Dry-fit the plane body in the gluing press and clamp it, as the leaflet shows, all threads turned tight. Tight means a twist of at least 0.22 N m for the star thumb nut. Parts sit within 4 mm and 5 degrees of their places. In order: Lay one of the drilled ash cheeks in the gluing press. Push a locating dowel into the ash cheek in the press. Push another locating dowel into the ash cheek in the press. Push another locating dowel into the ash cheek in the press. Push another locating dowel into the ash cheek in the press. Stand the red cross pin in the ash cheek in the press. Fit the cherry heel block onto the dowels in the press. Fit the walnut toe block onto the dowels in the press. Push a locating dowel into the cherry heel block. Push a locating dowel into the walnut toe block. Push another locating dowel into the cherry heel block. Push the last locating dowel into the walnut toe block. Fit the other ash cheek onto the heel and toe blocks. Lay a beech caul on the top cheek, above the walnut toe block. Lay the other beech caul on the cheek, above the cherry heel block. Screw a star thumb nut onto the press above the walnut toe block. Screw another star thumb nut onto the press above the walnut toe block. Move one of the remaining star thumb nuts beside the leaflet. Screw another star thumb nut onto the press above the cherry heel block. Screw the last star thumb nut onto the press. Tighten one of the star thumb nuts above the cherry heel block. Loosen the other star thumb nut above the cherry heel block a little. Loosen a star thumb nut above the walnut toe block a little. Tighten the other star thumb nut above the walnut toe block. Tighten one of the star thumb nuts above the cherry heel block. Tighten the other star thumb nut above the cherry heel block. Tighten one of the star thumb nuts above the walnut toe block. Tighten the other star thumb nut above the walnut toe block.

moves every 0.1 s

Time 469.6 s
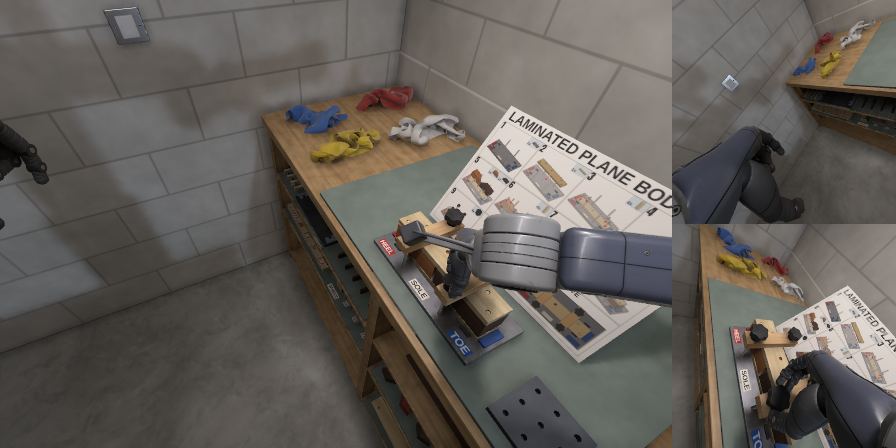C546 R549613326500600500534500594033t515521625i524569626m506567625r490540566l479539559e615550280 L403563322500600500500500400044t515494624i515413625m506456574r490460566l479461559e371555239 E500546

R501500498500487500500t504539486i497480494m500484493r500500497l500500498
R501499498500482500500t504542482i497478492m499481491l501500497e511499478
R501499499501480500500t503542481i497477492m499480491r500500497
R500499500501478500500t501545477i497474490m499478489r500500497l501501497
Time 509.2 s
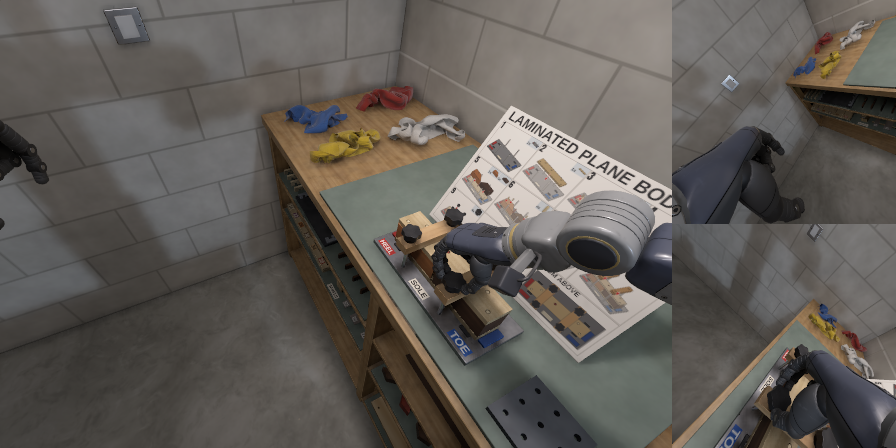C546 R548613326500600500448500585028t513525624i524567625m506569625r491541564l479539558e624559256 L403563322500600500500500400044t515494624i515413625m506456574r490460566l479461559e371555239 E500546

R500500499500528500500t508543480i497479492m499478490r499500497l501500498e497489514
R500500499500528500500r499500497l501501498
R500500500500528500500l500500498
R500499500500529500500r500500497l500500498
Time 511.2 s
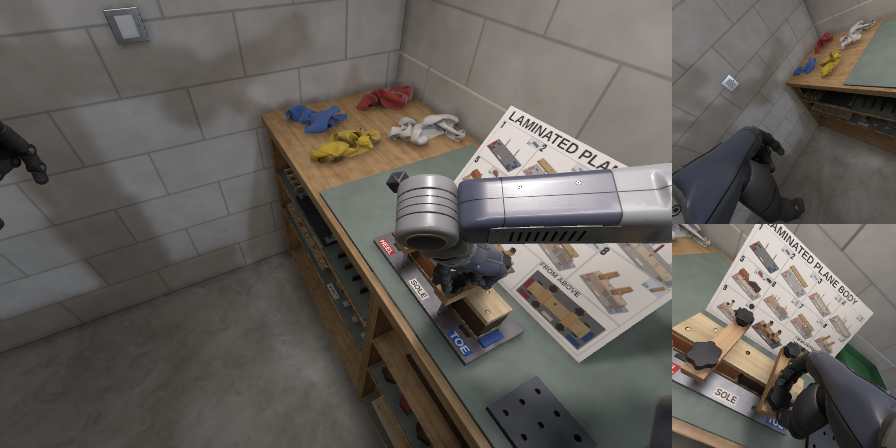C546 R548613326500600500594500535024t506527623i525565625m508568625r490543556l478542551e593538299 L403563322500600500500500400044t515494624i515413625m506456574r490460566l479461559e371555239 E500546

Re496497502
R500499499500503501500
hold
hold
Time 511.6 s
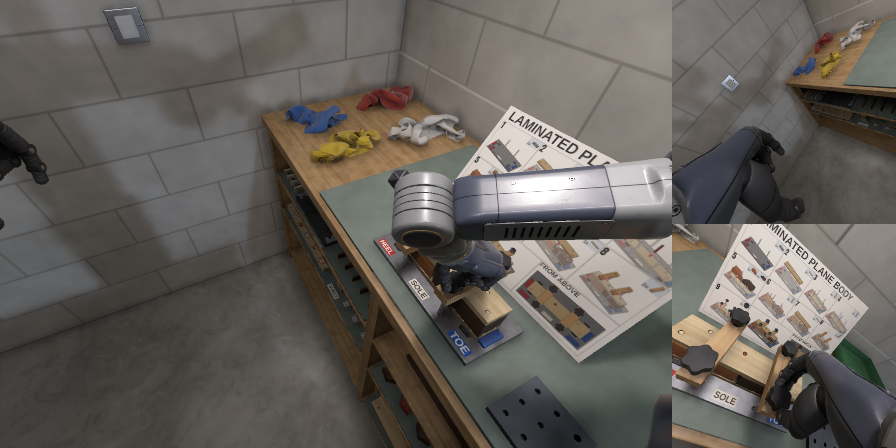C546 R548613326500600500595500531024t506527623i525565625m508568625r490543556l478542551e592538300 L403563322500600500500500400044t515494624i515413625m506456574r490460566l479461559e371555239 E500546

R500499500499496500500t514523493i497489496m498488495e505505499
R500499500499490500500t499500500i500499500m500499500e508507497
R500499499500488501500t500499500i500501500m501502500e510508495
R500499499500489501500t500498500i500502500m501503500
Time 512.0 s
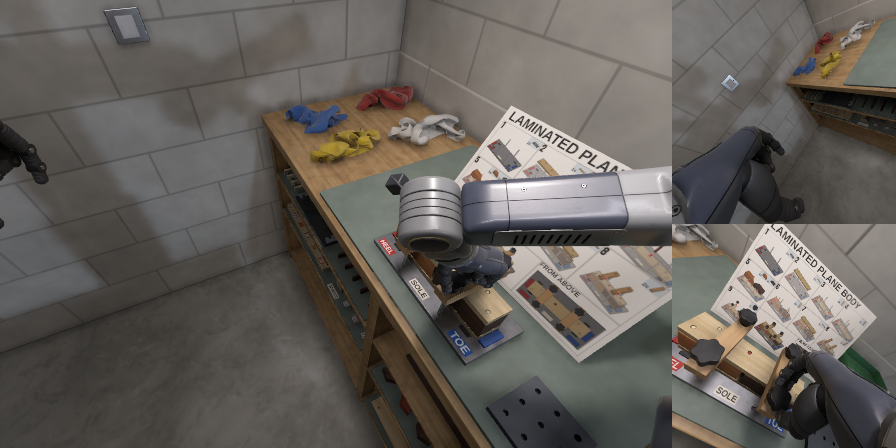C546 R548613326500600500590500543028t506525623i525567625m507569625r490543556l478542551e595540298 L403563322500600500500500400044t515494624i515413625m506456574r490460566l479461559e371555239 E500546

R500499499500495500500t500497500i500503500m501503500
R500498500500504500500t502491500i500508500m500507500r500499502l500499501
R500491500500512500500t505490501i499511500m499512500r500496504l501497503
R501484499500516500500t507493501i499507500m498508500r500499505l501498505
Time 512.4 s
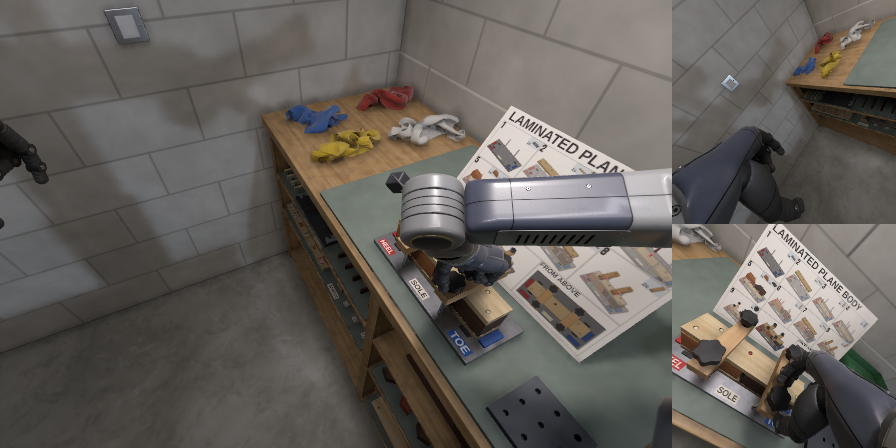C546 R548611327500600499592500539044t508517624i525575625m508578625r490541558l478540552e595540299 L403563322500600500500500400044t515494624i515413625m506456574r490460566l479461559e371555239 E500546

R503484499500507500500i499503500m499501500r500499503e501503500
R505488500500494500500t503500500r500501504l500500502e510509495
R509492502500484500500t502500500m500497500l500500502e516510489
R511494504500478500500r500500503e523511483
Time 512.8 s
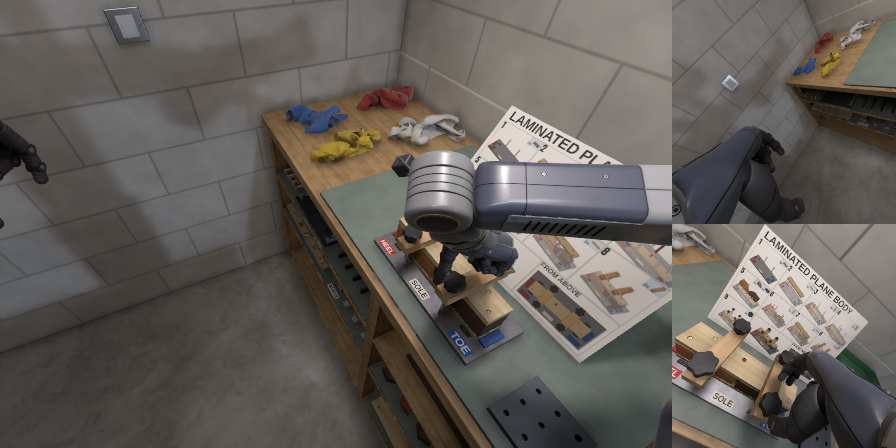C546 R550605327500600499590500543049t514515624i524578625m507579625r490541563l478539556e599542296 L403563322500600500500500400044t515494624i515413625m506456574r490460566l479461559e371555239 E500546

R513495505500473500500t501500500l500500502e530516476
R516495506501470500500r500500502e535518467
R518497507501468501500r500499502l501500502e535511457
R519499507500467500500e532508452
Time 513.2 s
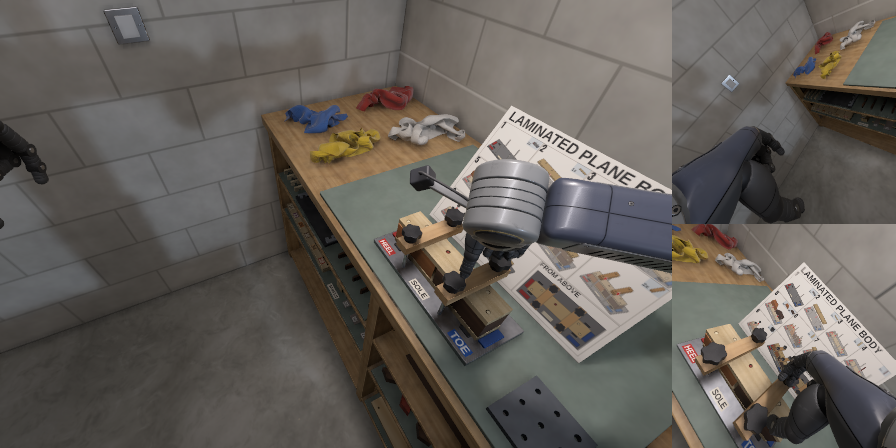C546 R556604330499600500563501577048t515515624i524578625m507578625r490541565l478539559e613548282 L403563322500600500500500400044t515494624i515413625m506456574r490460566l479461559e371555239 E500546

R520501507500467500500e528511449
R521503508501467500500e524515447
R522504508501468500500
R521505508500470500500
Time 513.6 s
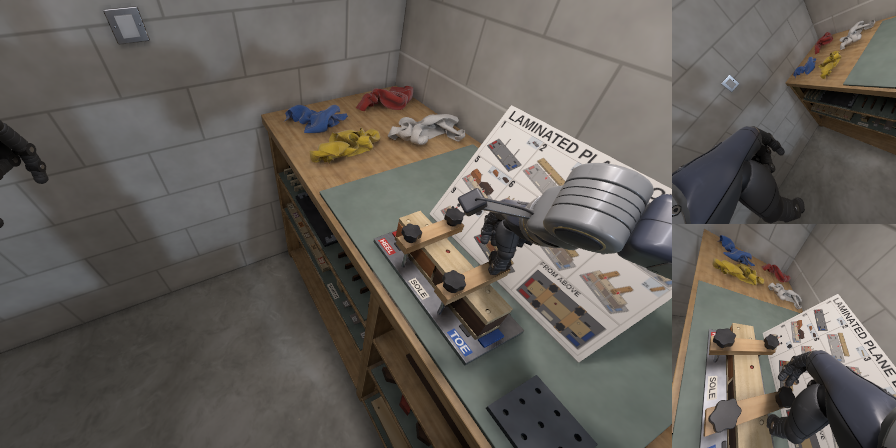C546 R565605334500600500519500598048t515515624i524578625m507578625r490540566l479539560e623554260 L403563322500600500500500400044t515494624i515413625m506456574r490460566l479461559e371555239 E500546

R518505507500474500500
R515505506500479500500
R510505503500486500500e503509487
R505506501501492500500e501505493
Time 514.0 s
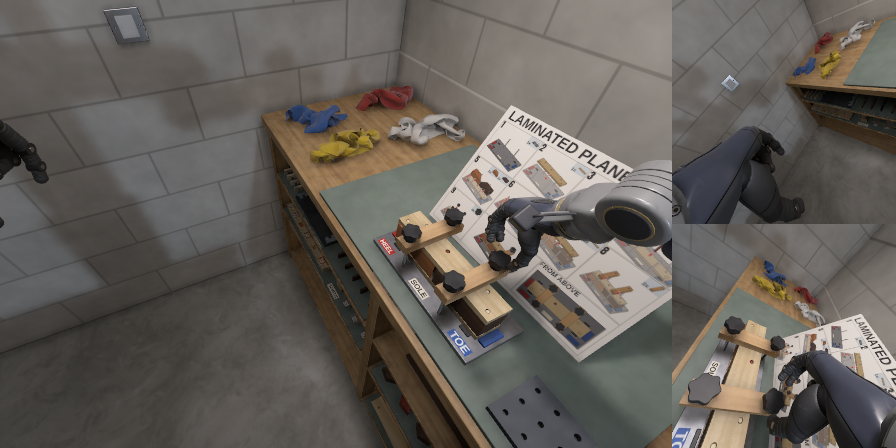C546 R571607337500600499488501599048t515515624i524578625m507578625r490540566l479539560e625560251 L403563322500600500500500400044t515494624i515413625m506456574r490460566l479461559e371555239 E500546

R502504500501496500500
hold
hold
hold
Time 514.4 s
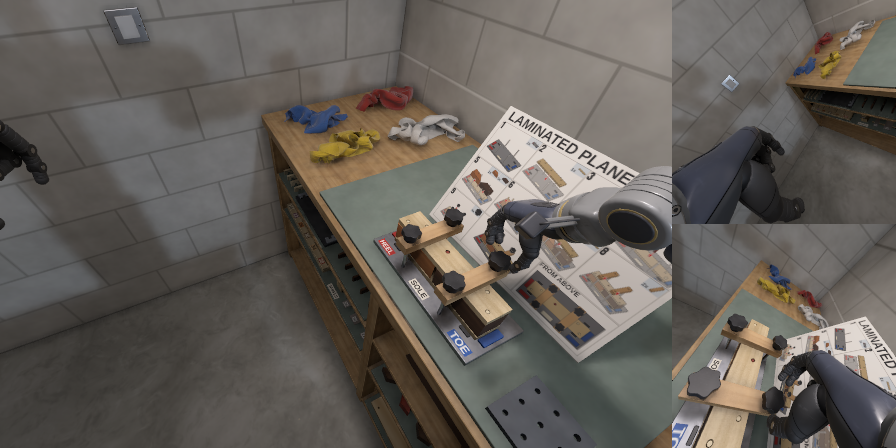C546 R572608338500600500484500599048t515515624i524578625m507578625r490540566l479539560e625561250 L403563322500600500500500400044t515494624i515413625m506456574r490460566l479461559e371555239 E500546

R500504499t500505500i500495500m500495500
R500508498
R499510498t500505500i500495500m500495500
R500509499499501500500t500504500i500496500m500495500
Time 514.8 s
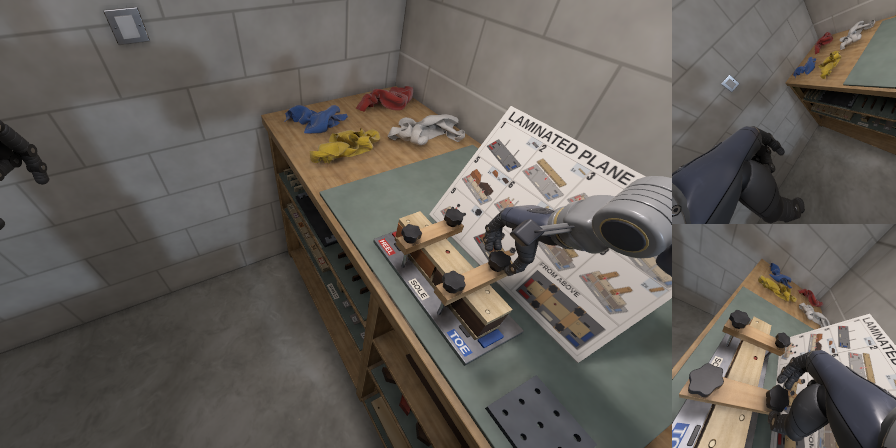C546 R572612337500600500485500599038t515520624i524573625m507573625r490540566l479539560e625562250 L403563322500600500500500400044t515494624i515413625m506456574r490460566l479461559e371555239 E500546

R500505499t500504500i500496500m500495500
Rt500504500i500496500m500495500
R500500499t500504500i500496500m500499500
Rt501500500i499500500m500499500
Rt501516496i499493498m499492497r500500498l500500499
R500500499500502500500t503532489i498485496m499484494r500500497l500500497
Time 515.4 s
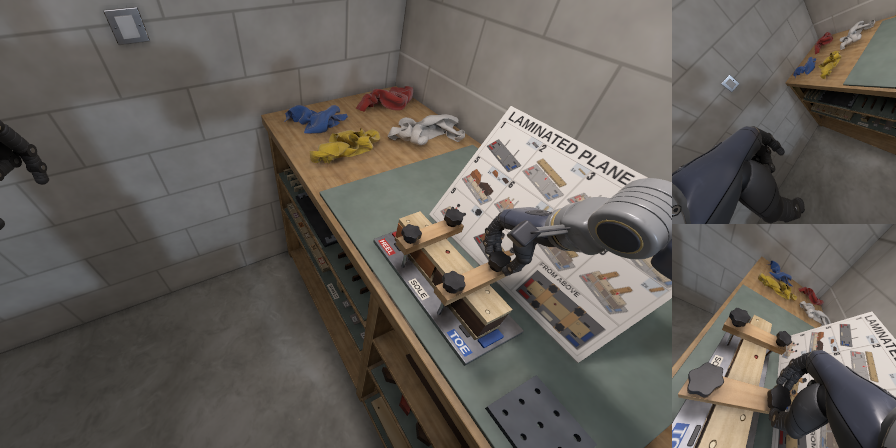C546 R572613338500600499485501599030t515524624i524569625m506569625r490540566l479539559e625563250 L403563322500600500500500400044t515494624i515413625m506456574r490460566l479461559e371555239 E500546

R500500499500513500500t505542481i498479493m499478490
R500499499500524500500r500500497l501500497
R501499499500529500500t507542481i497479493m499477490r500500497e497492521
R501499499500530500500t510541481i496481493l501501498
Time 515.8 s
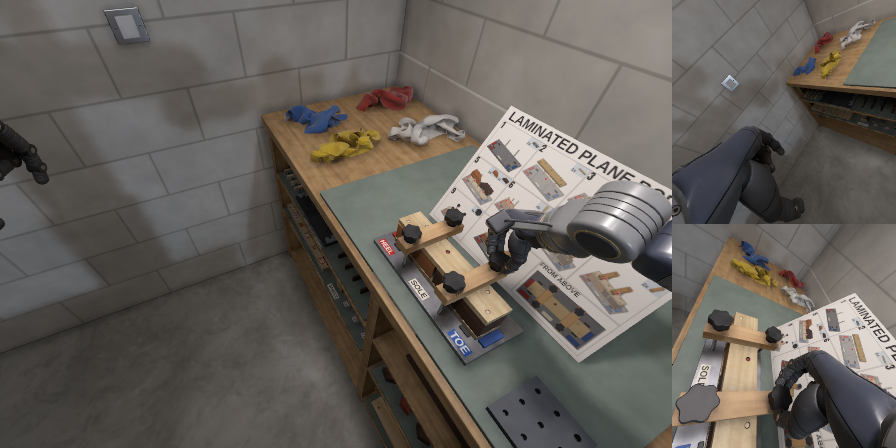C546 R571613338500600499509501600027t510526623i525566625m508570625r491540562l479539556e625561256 L403563322500600500500500400044t515494624i515413625m506456574r490460566l479461559e371555239 E500546

R502499499500529499500t514541481m497475489r500500497l500500498
R502499498500527499500
R501499498500523500500t519541481i497483494r499500497l500500498
R501499499500518500500e493497521
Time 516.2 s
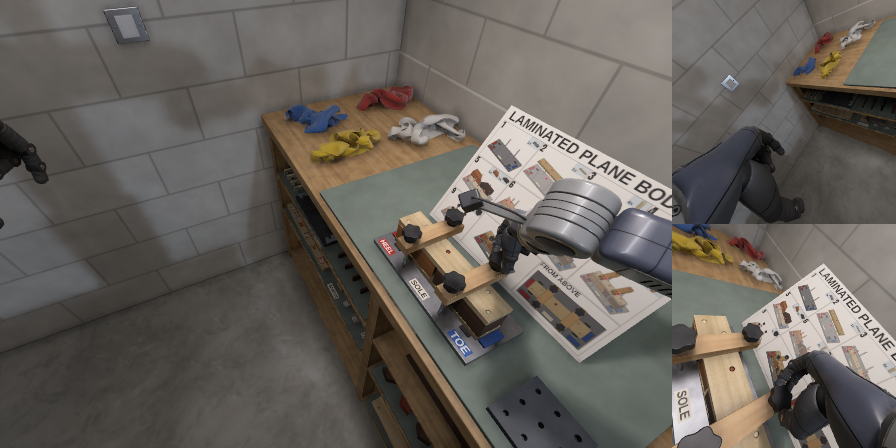C546 R571613337500600500550500587022t502528622i525564624m506567625r490540559l479539553e622561266 L403563322500600500500500400044t515494624i515413625m506456574r490460566l479461559e371555239 E500546

R501498498500511500500t523540481i496482494r500501498l500501498
Rt525540481
Rt527540480i495482493l500501499
Rr499501499
R501498499499501500500t521532488i496486495m499483493
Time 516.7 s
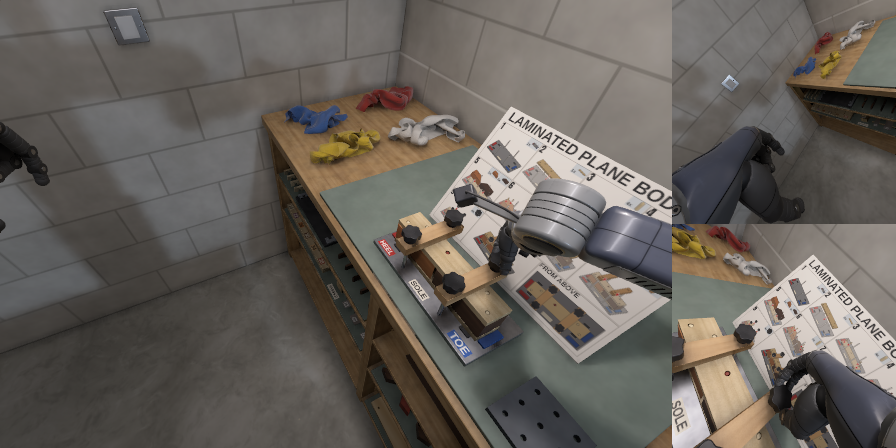C546 R571613337500600500557500582021t502529622i526564625m506567625r490541557l478541551e621561268 L403563322500600500500500400044t515494624i515413625m506456574r490460566l479461559e371556239 E500546

R501498499499494500500t508511498i498495499m500494498r500501500
R501499499499487500500t500499500i500501500m500501500r501499501
R501499498500482500500t500498500i500502500m500502500e506500482
R500499498500480500500t499498499i500503500m500503500
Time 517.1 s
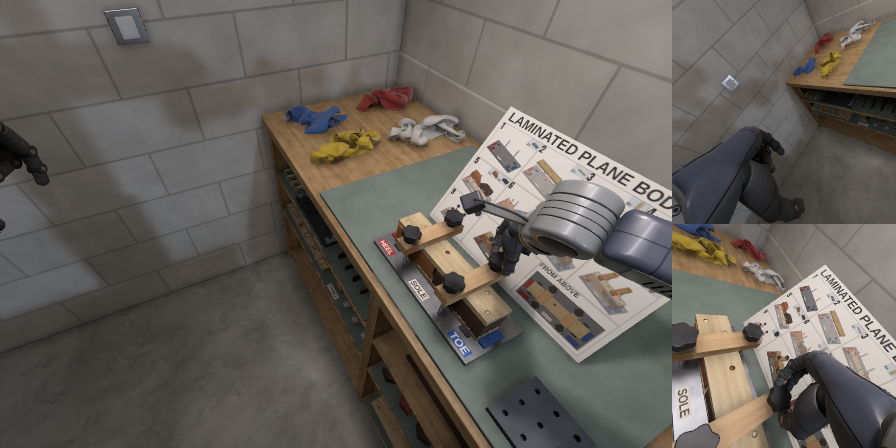C546 R572613338500600500541500591026t502526622i526566625m506568625r491540557l478541551e623561263 L403563322500600500500500400044t515494624i515413625m506456574r490460566l479461559e371556239 E500546

R500499499t499497500i500503500m500504500
R500498499500502500500t505488501i499512500m500513500r500499502l500500503
R499492499500517500500t509490502i498511500m500509500r499501505l500499503e494493520
R498483499500527500500t510493501i498507500m500504500r499501505l500498506e489485531
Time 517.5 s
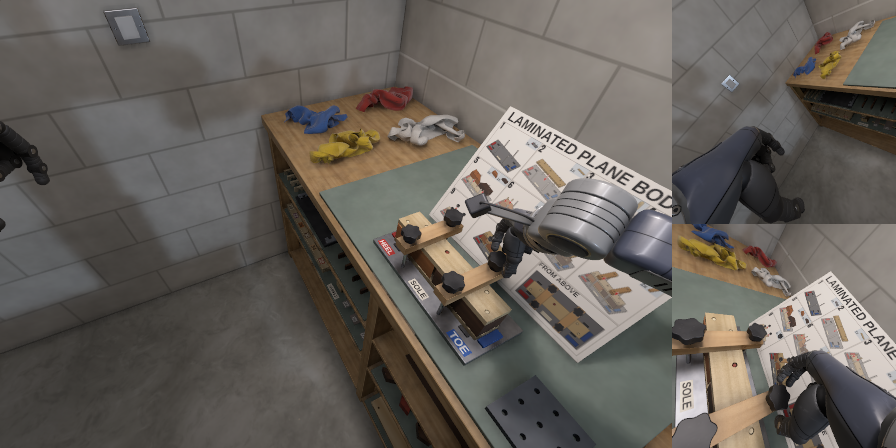C546 R572612337500600499542501591046t507517623i525577625m506579625r491540560l478541554e622560264 L403564322500600500500500400044t515494624i515413625m506456574r490460566l479461559e371556239 E500546

R494478497500516500500t507498501i499501500r500499503
R487475493500498500500r500499503l501499504
R481471490500486500500t502500500r500500502
R476470487500481500500t502500500r500500502
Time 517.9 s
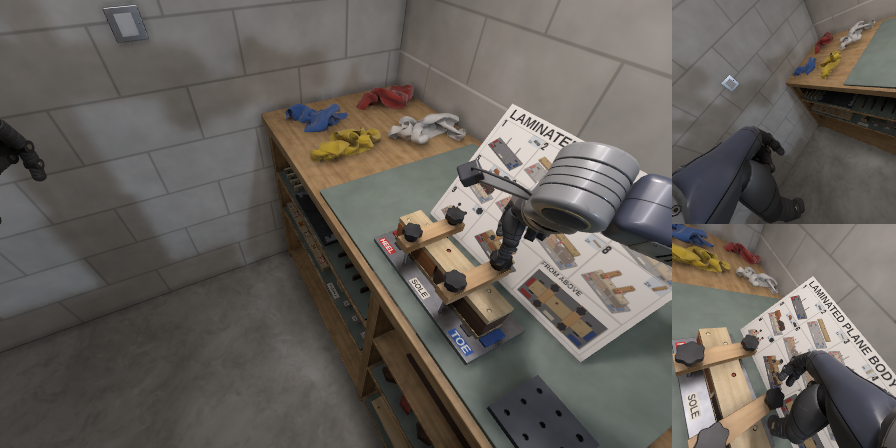C546 R568601336500600500550500587049t513515624i524578625m506578625r490539564l479539558e621553268 L403562322500600500500500400044t515494624i515413625m506456574r490460566l479461559e371555239 E500546

R474468486500479500500r500500502e498486499
R473468487500479500500
R476472489500481500500
R481478491500484501500
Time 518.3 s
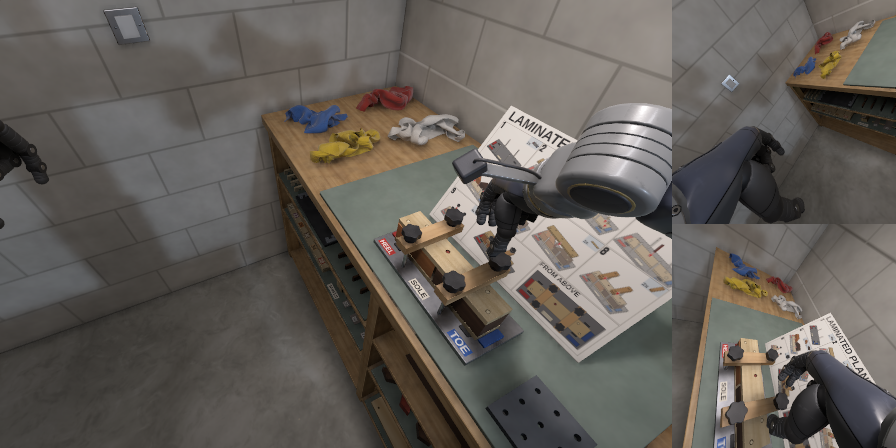C546 R555587330501600500518500598048t515515624i524578625m506578625r490540566l479539559e620549269 L403563322500600500500500400044t515494624i515413625m506456574r490460566l479461559e371555239 E500546

R487483493500489501500
R491488494500493500500e498504507
R495494496500496500500
hold
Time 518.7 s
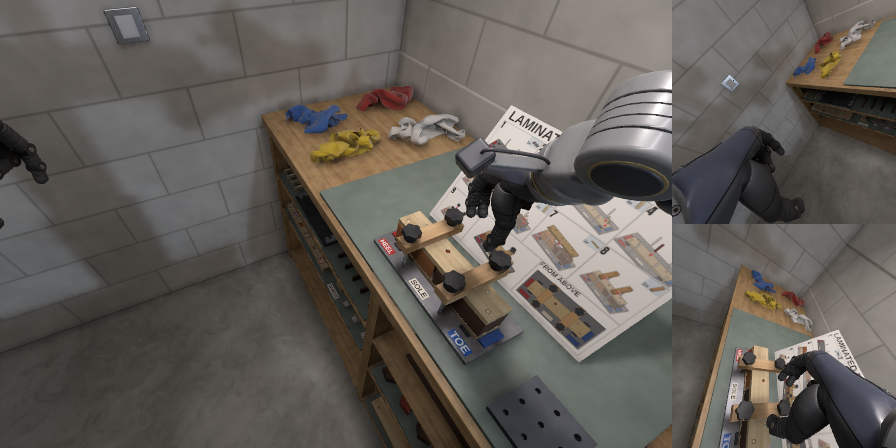C546 R551582328500600500506500600048t515515624i524578625m506578625r490540566l479539559e619550271 L403563322500600500500500400044t515494624i515413625m506456574r490460566l479461559e371555239 E500546

hold
hold
hold
hold
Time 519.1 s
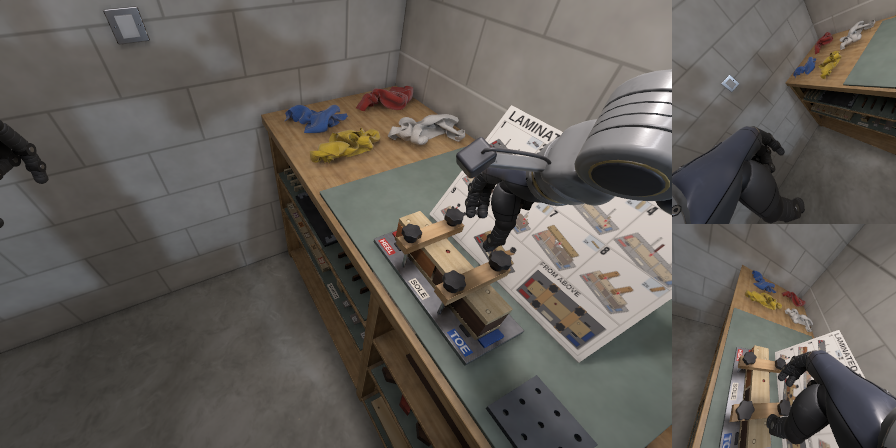C546 R551582328500600500505500600048t515515624i524578625m506578625r490540566l479539559e619550270 L403563322500600500500500400044t515494624i515413625m506456574r490460566l479461559e371555239 E500546

hold
hold
hold
hold
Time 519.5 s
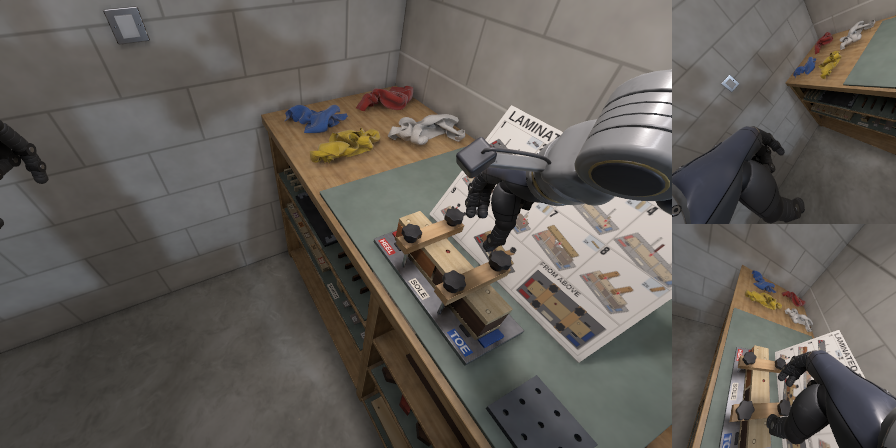C546 R551582328500600500505500600048t515515624i524578625m506578625r490540566l479539559e619550270 L403563322500600500500500400044t515494624i515413625m506456574r490460566l479461559e371555239 E500546

done
